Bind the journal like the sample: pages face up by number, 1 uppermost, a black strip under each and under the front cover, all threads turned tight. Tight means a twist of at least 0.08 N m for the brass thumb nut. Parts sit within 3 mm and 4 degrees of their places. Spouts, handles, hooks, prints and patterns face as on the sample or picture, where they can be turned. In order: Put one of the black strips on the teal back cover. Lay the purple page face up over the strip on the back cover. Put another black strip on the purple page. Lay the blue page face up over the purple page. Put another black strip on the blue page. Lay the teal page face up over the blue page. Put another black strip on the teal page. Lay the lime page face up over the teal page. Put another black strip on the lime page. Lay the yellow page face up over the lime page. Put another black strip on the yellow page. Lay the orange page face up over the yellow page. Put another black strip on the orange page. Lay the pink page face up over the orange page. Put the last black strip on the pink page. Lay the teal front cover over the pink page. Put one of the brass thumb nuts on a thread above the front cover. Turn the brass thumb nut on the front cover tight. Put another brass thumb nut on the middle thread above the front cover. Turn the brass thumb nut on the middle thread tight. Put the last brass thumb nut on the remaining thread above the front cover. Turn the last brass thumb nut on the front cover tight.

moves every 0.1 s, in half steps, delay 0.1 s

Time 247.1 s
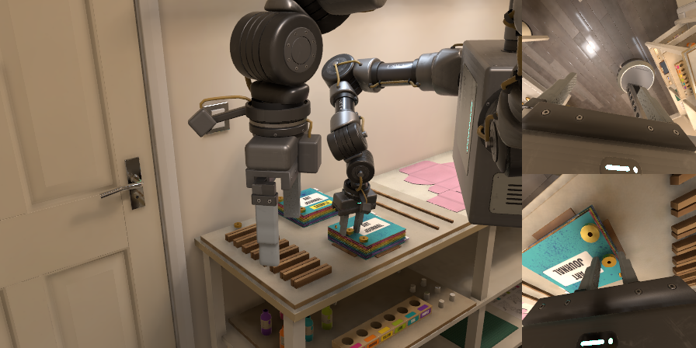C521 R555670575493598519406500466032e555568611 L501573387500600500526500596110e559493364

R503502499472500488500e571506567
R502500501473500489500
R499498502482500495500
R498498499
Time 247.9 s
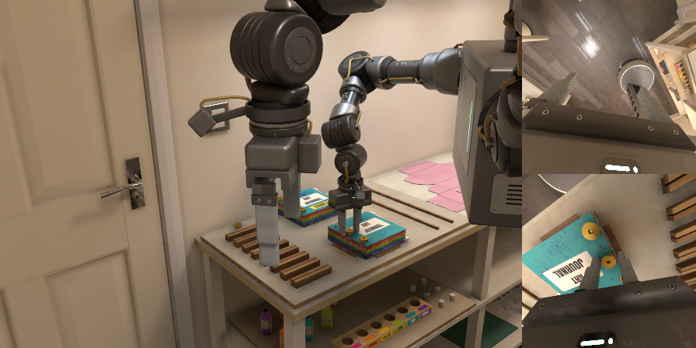C521 R555670574500600500406500466032e569568624 L501573387500600500526500596110e559493364

hold
hold
hold
R502500501500500500493
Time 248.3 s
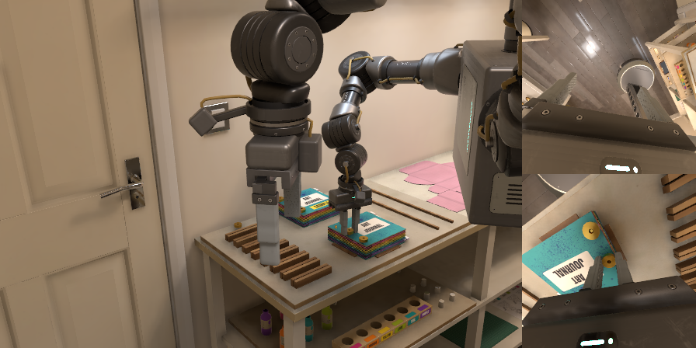C521 R555670575500600500406500466022e569568624 L501573387500600500526500596110e559493364

R502500501500512500500
R502500501500534500500
R502500501500562500500
R502500501500590500500
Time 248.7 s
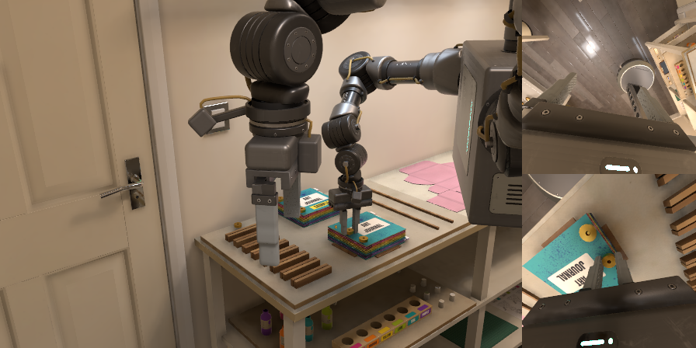C521 R555670575500600500402500481022e569568624 L501573387500600500526500596110e559493364

R500500500500606500500
R500500500500612500500
R502500501500614500500
R502500501500614500500
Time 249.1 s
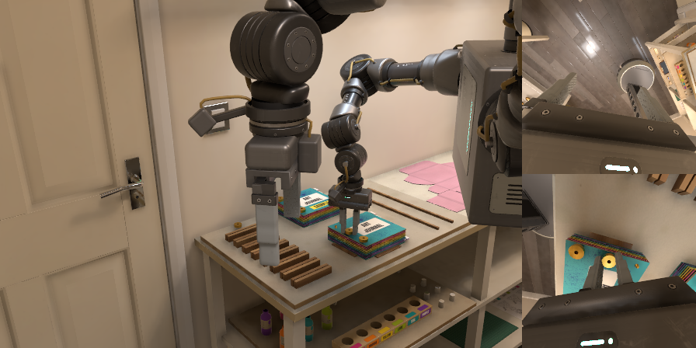C521 R555670575500600500415500552022e571570625 L501573387500600500526500596110e559493364

R502500501500614500500e503506499
R501500498500614500500
R501500498500614500500
R501500498500614500500e502502504
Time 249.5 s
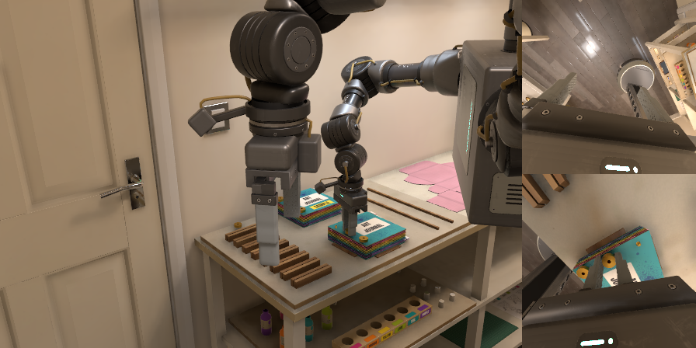C521 R555670575500600500479500598022e571572625 L501573387500600500526500596110e559493364

R503500499500612500500
R501500498500612500500
R501500498500614500500
R501500498500614500500e504504505
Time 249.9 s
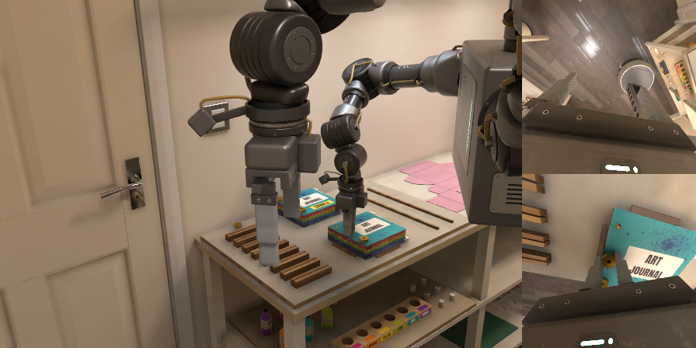C521 R555671575500600500556500583022e572573626 L501573387500600500526500596110e559493364

R501500498500614500500
R501500498500612500500
R501500498500614500500e503504502
R501500498500614500500
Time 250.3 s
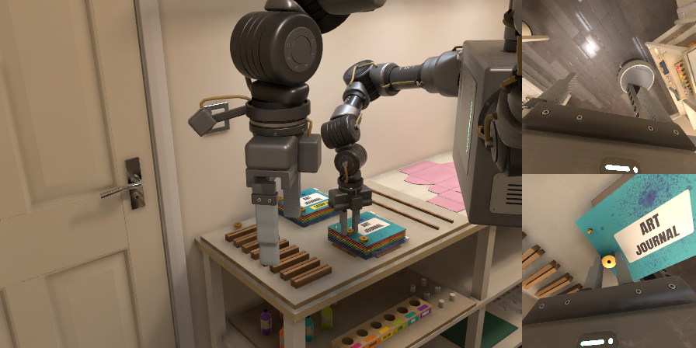C521 R555671575500600500599500517022e573574626 L501573387500600500526500596110e559493364

R501500498500614500500
R501500498500614500500
R500500500500612500500e502502501
R500500500500612500500
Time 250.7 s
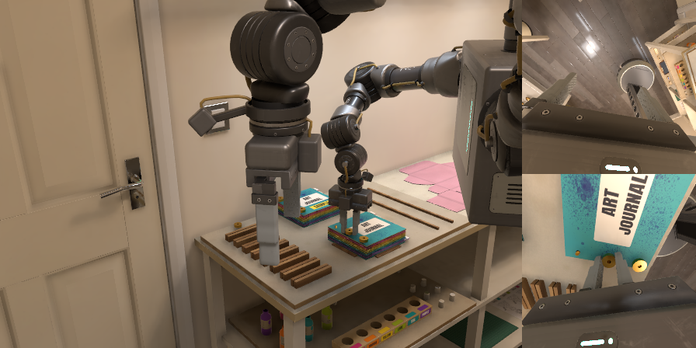C521 R555671575500600500580500441022e574576626 L501573387500600500526500596110e559493364

R500500500500602500500
R500500500500582500500
R500500500500552500500
R500500500500524500500
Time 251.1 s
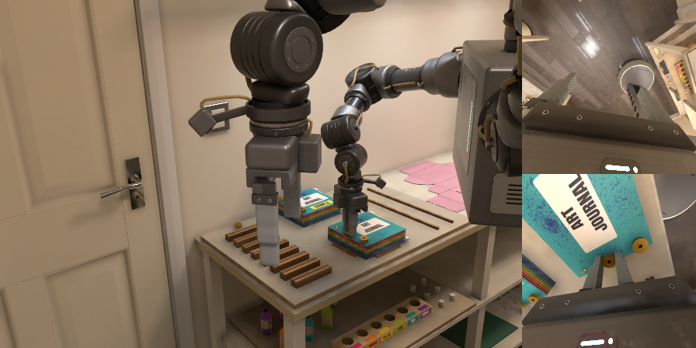C521 R555671575500600500528500404022e575577626 L501573387500600500526500596110e559493364

hold
hold
R500500500500500500510
hold
hold
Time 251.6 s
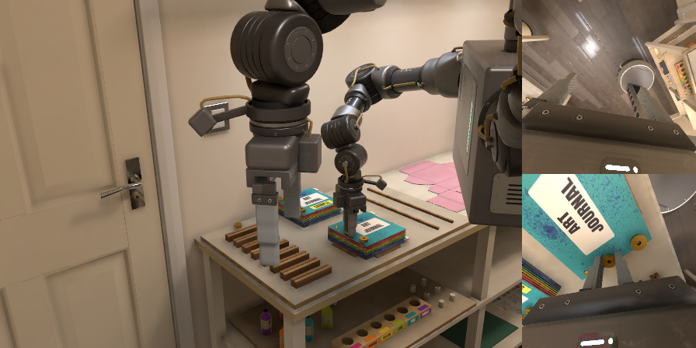C521 R555671575500600500522500402022e575577626 L501573387500600500526500596110e559493364

hold
R500500500500494500500
R500500500500470500500
R500500500500440500500e494490498
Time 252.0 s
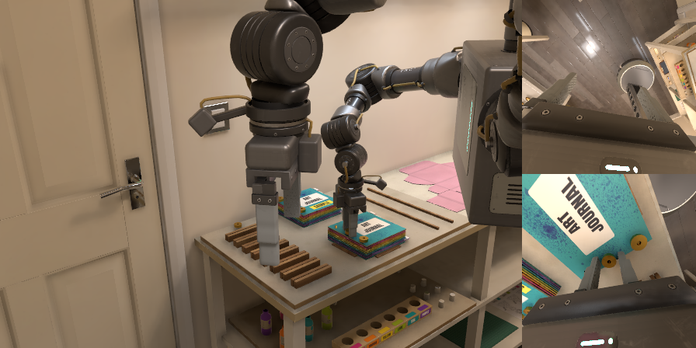C521 R555671575500600500523500403032e575577626 L501573387500600500526500596110e559493364

R500500500500412500500
R500500500500394500500
R500500500500384500500
R500500500500382500500
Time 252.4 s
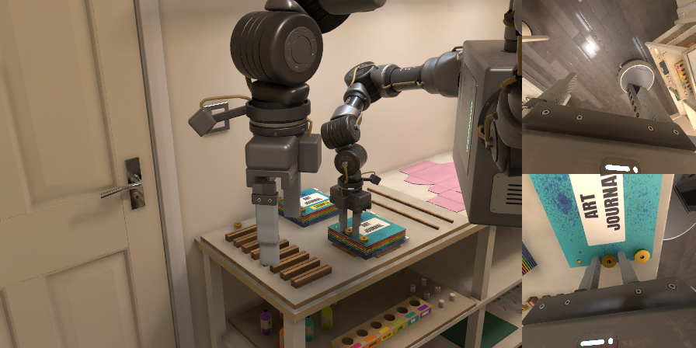C521 R555671575500600500572500430032e574576626 L501573387500600500526500596110e559493364

R500500500500382500500e494492498
R500500500500382500500
R500500500500380500500
R500500500500382500500e496490499
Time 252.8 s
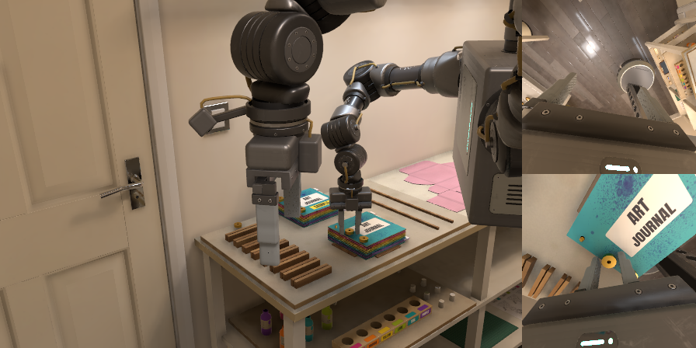C521 R555671575500600500600500506032e573575626 L501573387500600500526500596110e559493364

R500500500499382502500
R500500500500382500500
R502500501500382500500
R500498500500382500500e496492499
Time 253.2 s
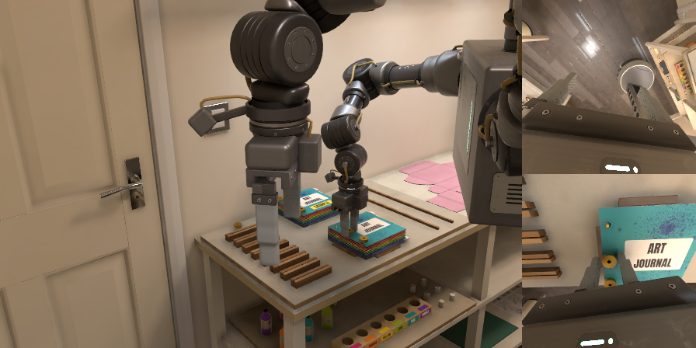C521 R555671575500600500562500578032e572573626 L501573387500600500526500596110e559493364

R500500500500382500500
R500500500500382500500
R500500500500382500500e496490499
R500500500500384500500
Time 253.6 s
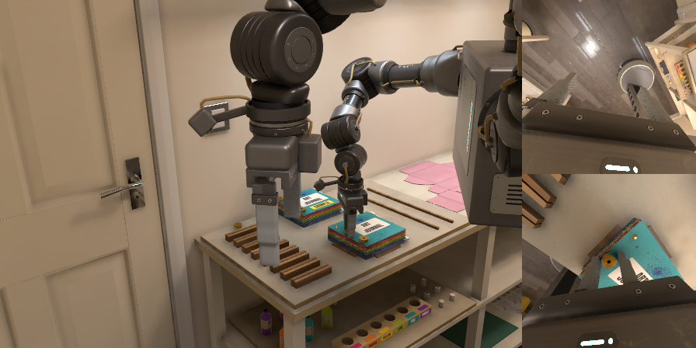C521 R555671575500600500483500599032e572572625 L501573387500600500526500596110e559493364

R500500500500382500500
R500500500500382500500
R500498500500382500500e496490499
R500500500500386500500
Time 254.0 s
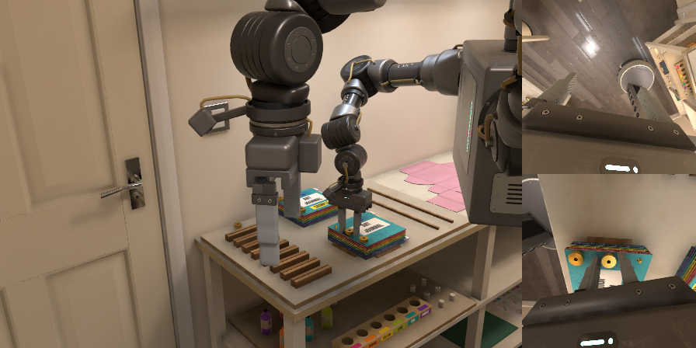C521 R555671575500600500416500554032e571571625 L501573387500600500526500596110e559493364

R501500498500400500500
R500500500500420500500
R502500501500452500500
R502500501
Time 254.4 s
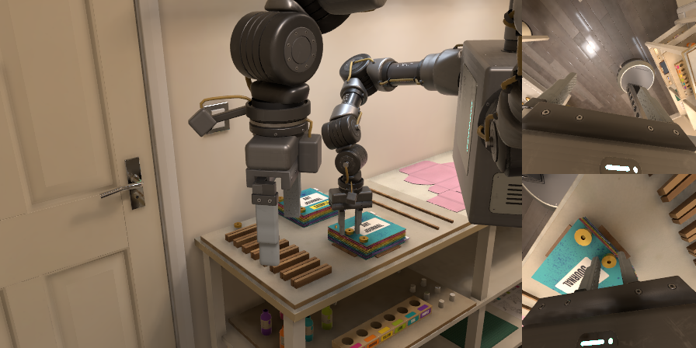C521 R555671574500600500401500486032e570570625 L501573387500600500526500596110e559493364

hold
R500500500500500500484
hold
hold
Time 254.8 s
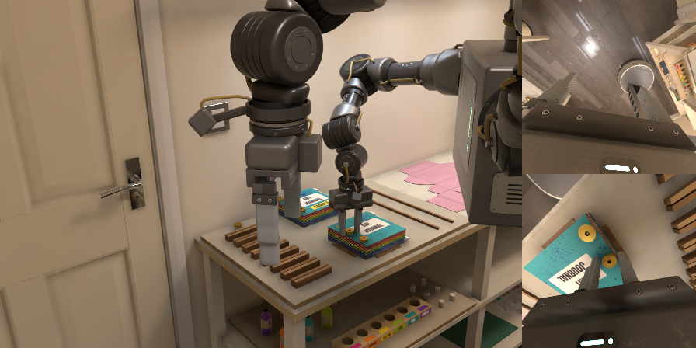C521 R555671575500600500403500478032e570570625 L501573387500600500526500596110e559493364

hold
R500500500500504500500
R500500500500528500493
R500500500500558500500e499496502
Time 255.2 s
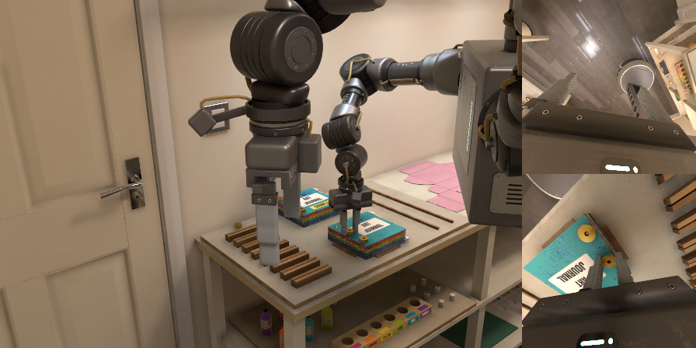C521 R555671575500600500402500478022e570570625 L501573387500600500526500596110e559493364

R500500500500586500500
R500500500500606500500
R500500500500616500500
R500500500500618500500e504504505
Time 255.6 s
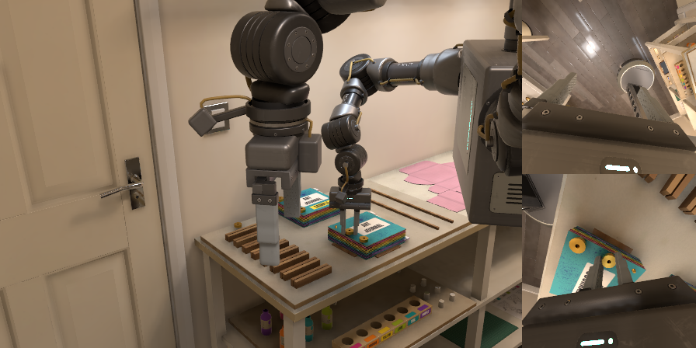C521 R555671575500600500406500533022e570570625 L501573387500600500526500596110e559492363

R500500500500618500500
R500500500500618500500
R500500500499618502500
R500500500499618502500e507504504
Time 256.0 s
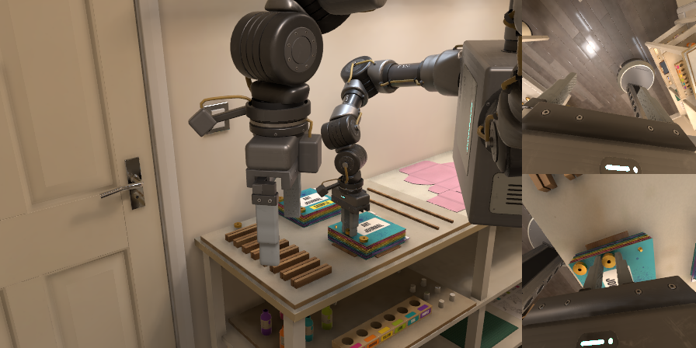C521 R555671575500600500461500592022e571572625 L501573387500600500526500596110e559493364

R500500500500618500500
R500500500500618500500
R500500500500618500500
R500500500500618500500e502500504
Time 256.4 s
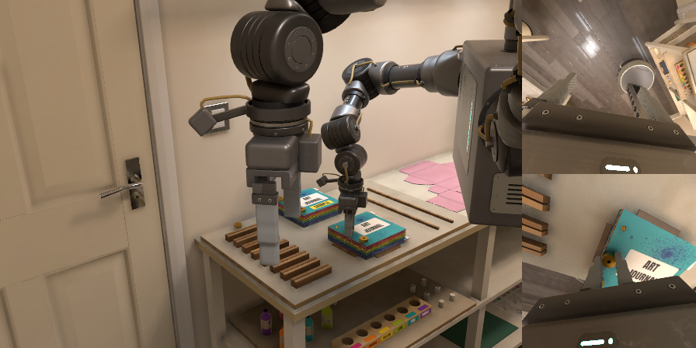C521 R555671575500600500542500591022e572573626 L501573387500600500526500596110e559493364

R500500500500618500500
R500500500500618500500
R500500500500618500500
R500500500500618500500
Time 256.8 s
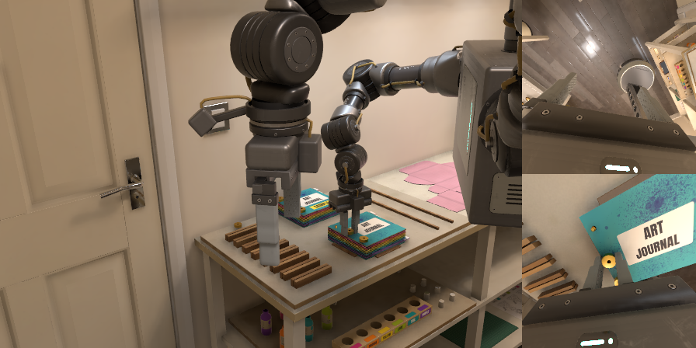C521 R555671575500600500596500529022e573574626 L501573387500600500526500596110e559493364

R500500500500618500500e502502501
R500500500500618500500
R500500500500618500500
R500500500500618500500
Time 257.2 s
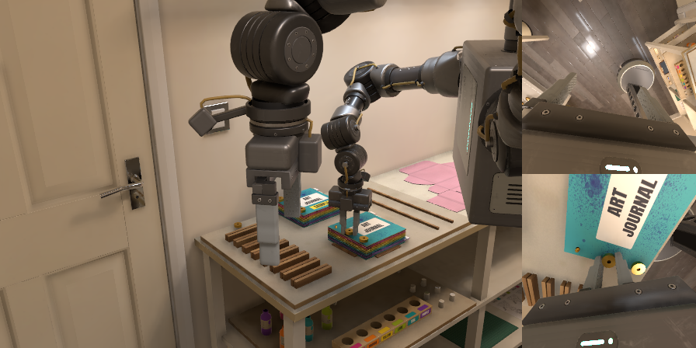C521 R555671575500600500586500449022e574576626 L501573387500600500526500596110e559493364

R500500500500618500500e502502501
R500500500500616500500
R500500500500600500500
R500500500500578500500
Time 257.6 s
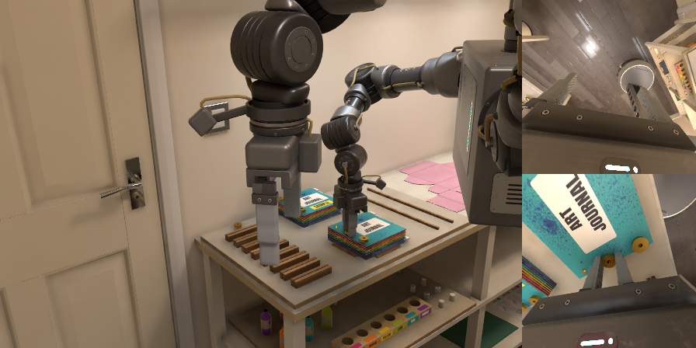C521 R555671575500600500520500402022e574577626 L501573387500600500526500596110e559493364

R500500500500546500500
R500500500500518500500
hold
hold
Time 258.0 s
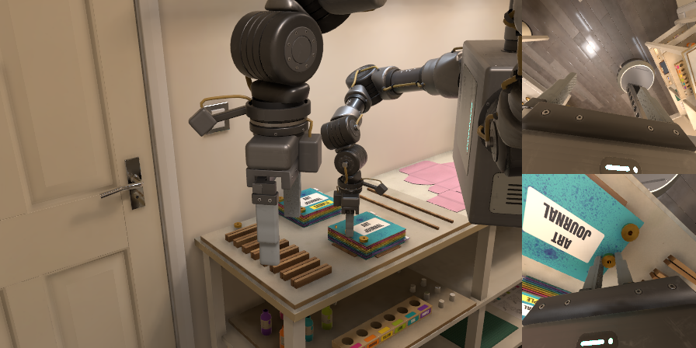C521 R555671575500600500484500401022e575578626 L501573387500600500526500596110e559493364

R500500500500500500510
hold
hold
hold
R500500500500494500500
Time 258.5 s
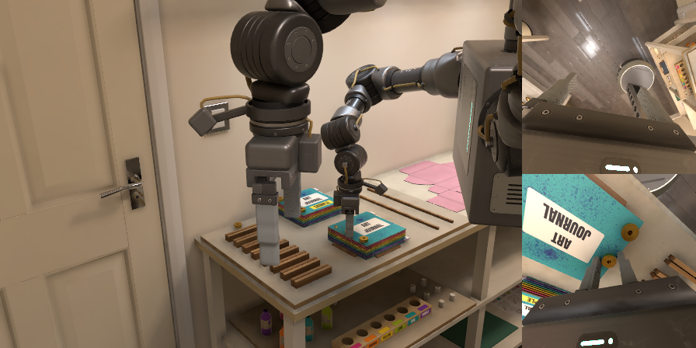C521 R555671575500600500483500401032e575578626 L501573387500600500526500596110e559493364

R500500500500470500500
R500500500500440500500
R502500501500412500500e496490499
R502500501500394500500
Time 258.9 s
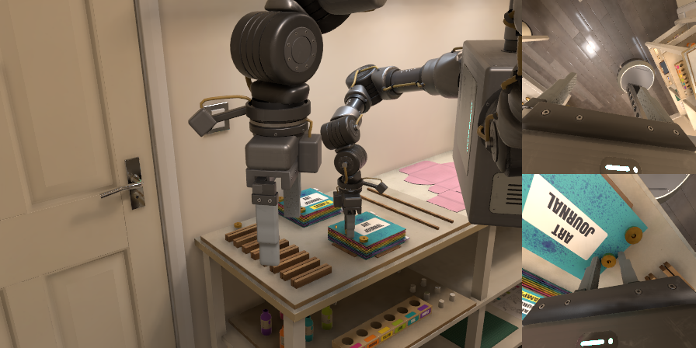C521 R555671575500600500504500400032e575578626 L501573387500600500526500596110e559493364

R500498500500384500500
R500500500500382500500
R500500500500382500500e496492499
R500500500500382500500
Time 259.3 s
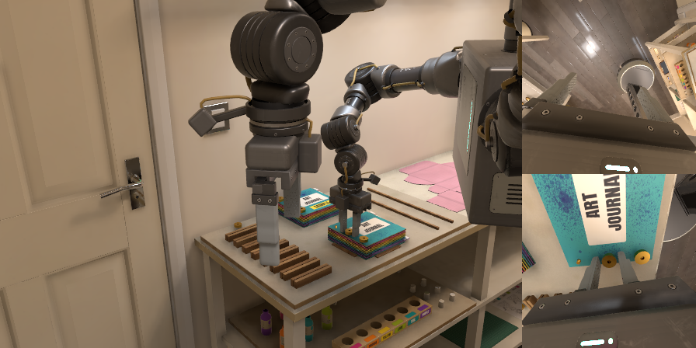C521 R555671575500600500574500432032e574576626 L501573387500600500526500596110e559493364

R498498499500384500500
R501500498500382500500
R500500500499382502500e497490501
R500500500499382502500
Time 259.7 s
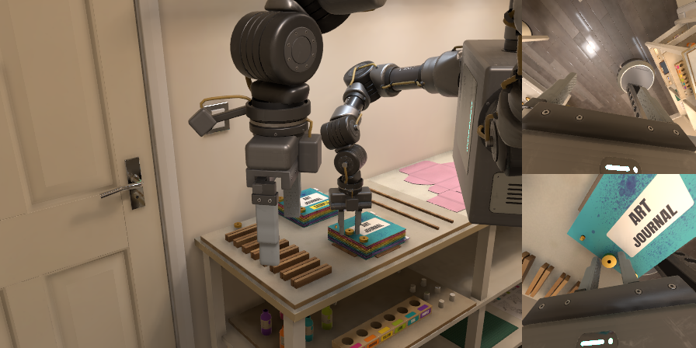C521 R555671575500600500600500509032e573575626 L501573387500600500526500596110e559493363

R500498500500382500500
R501500498500382500500
R500500500500382500500e495494497
R500500500500382500500
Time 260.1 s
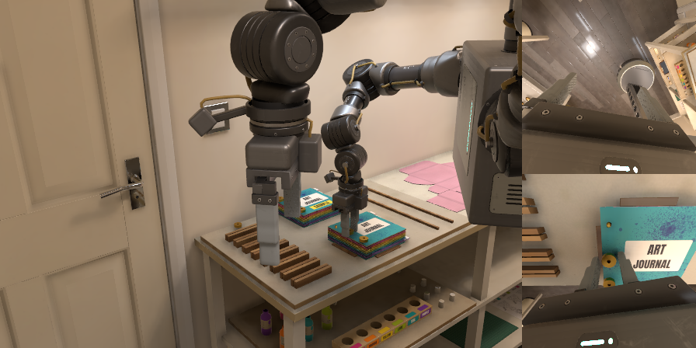C521 R555671574500600500560500580032e573574626 L501573387500600500526500596110e559493364

R500500500500382500500
R502500501500382500500e496490499
R501500503500382500500
R500498500500384500500
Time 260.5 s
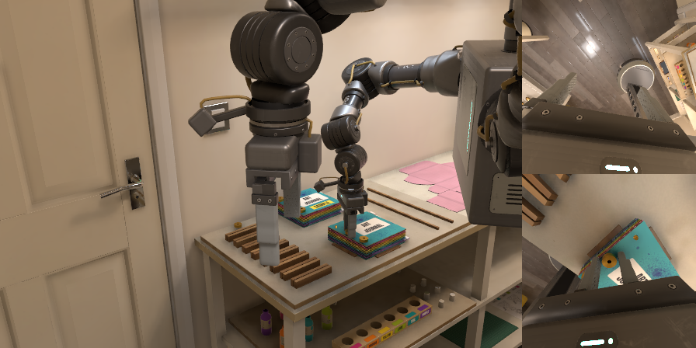C521 R555671575500600500480500598032e571572625 L501573387500600500526500596110e559493364

R500500500500382500500
R500500500500384500500e496492499
R500500500500398500500
R500498500500418500500
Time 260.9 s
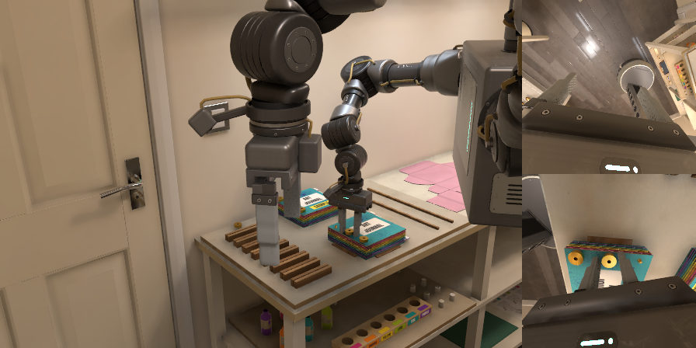C521 R555671575500600500415500552032e571571625 L501573387500600500526500596110e559493364

R501500498500452500500
hold
hold
R500500500500502500484
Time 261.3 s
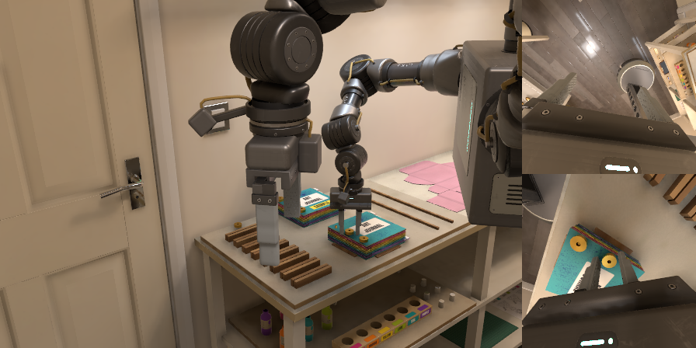C521 R555671575500600501401500516032e570570625 L501573387500600500526500596110e559493364

hold
hold
hold
R500500500498504499500
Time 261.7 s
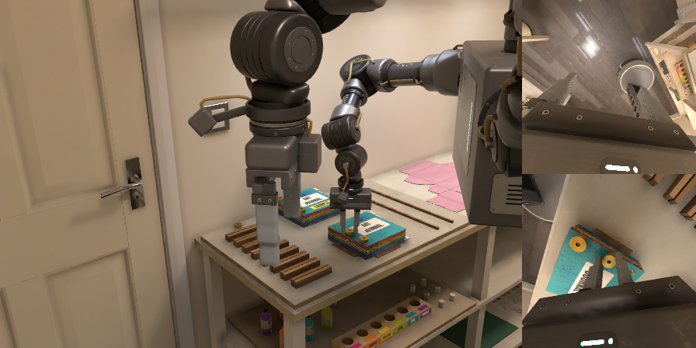C521 R555671575500600501401500517022e570570625 L501573387500600500526500596110e559493364

R500500500500530500493
R500500500500560500500e500500500
R500500500500588500500
R500500500500606500500
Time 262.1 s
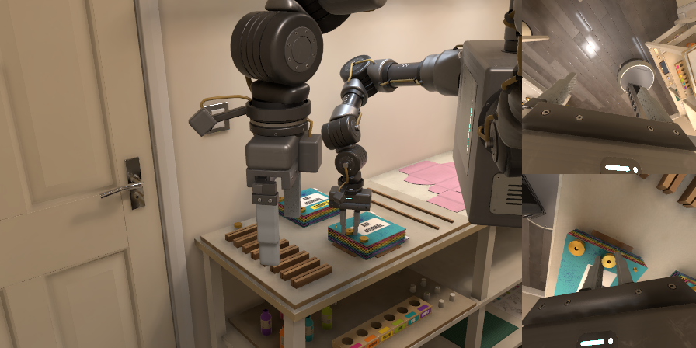C521 R555671575500600500407500536022e570571625 L501573387500600500526500596110e559493364

R500500500500616500500e505506503
R500500500499618502500
R500500500500616500500
R500500500500618500500e502502501
